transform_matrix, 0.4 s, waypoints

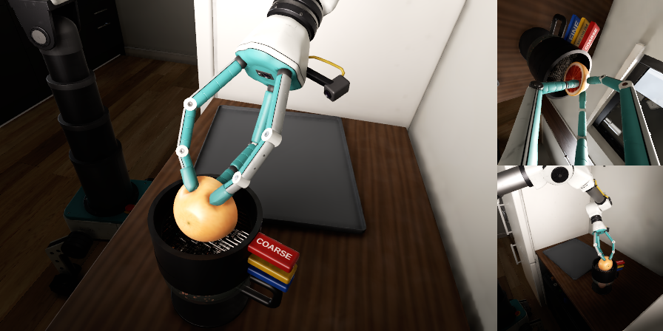R 493 -553 205, -36 -64 -67, -34 -58 74, 19, tips 0 -8 196, 17 11 199, -13 14 199. Base. Camera 541 -793 440, -2 77 -63, 100 7 5
matrix: 0.869 -0.337 -0.363 0.493 -0.495 -0.583 -0.644 -0.553 0.006 0.739 -0.673 0.205; gripper: 0.019; thumb: 0.000 -0.008 0.196; index: 0.017 0.011 0.199; middle: -0.013 0.014 0.199
base: 0.000 0.000 0.000

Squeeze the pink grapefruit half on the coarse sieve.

matrix: 0.868 -0.336 -0.365 0.492 -0.496 -0.580 -0.646 -0.555 0.005 0.742 -0.671 0.218; gripper: 0.005; thumb: 0.000 0.002 0.194; index: -0.002 -0.001 0.192; middle: 0.001 0.000 0.193
